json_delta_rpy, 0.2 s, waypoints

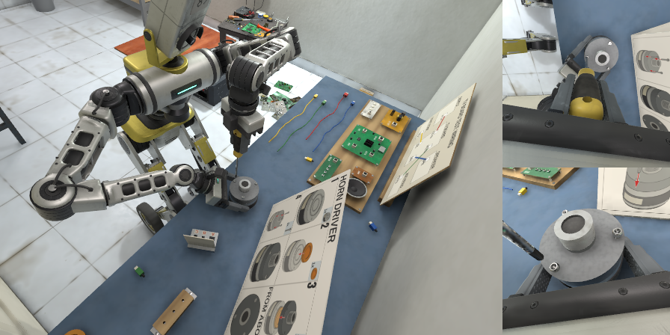R 439 -52 805, 56 66 -50, 76 -65 0, 92. L 401 -51 1003, 0 0 -100, 99 -13 0, 33. Base. Camera 749 -440 1538, -39 51 -77, 71 69 10

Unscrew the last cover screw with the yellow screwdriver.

{"right": {"position": {"x": 0.1, "y": 0.1, "z": -0.9}, "rotation": {"roll": -0.3, "pitch": -0.1, "yaw": 0.0}, "grip": 0.80}, "left": {"position": {"x": 0.4, "y": -4.1, "z": 0.0}, "rotation": {"roll": 0.0, "pitch": 0.0, "yaw": -29.5}, "grip": 0.16}}
